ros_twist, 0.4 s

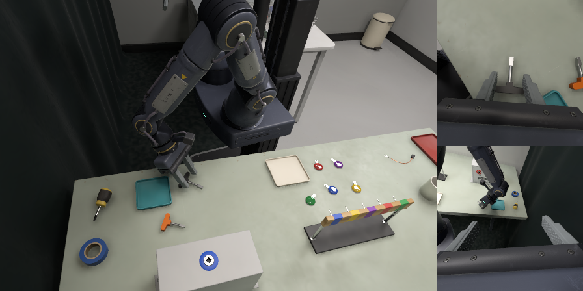R 335 -45 399, 32 82 -48, 93 -17 33, 110. L 326 349 30, -36 35 -86, 70 72 0, 44. Camera 440 788 686, -28 -61 -74, -93 35 6

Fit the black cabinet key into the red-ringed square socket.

right_twist: {linear: {x: 0.000, y: -0.002, z: 0.000}, angular: {x: 0.00, y: 0.00, z: 0.00}}
right_gripper: {position: 0.110}
left_twist: {linear: {x: -0.001, y: 0.002, z: -0.031}, angular: {x: 0.00, y: -0.01, z: 0.01}}
left_gripper: {position: 0.030}
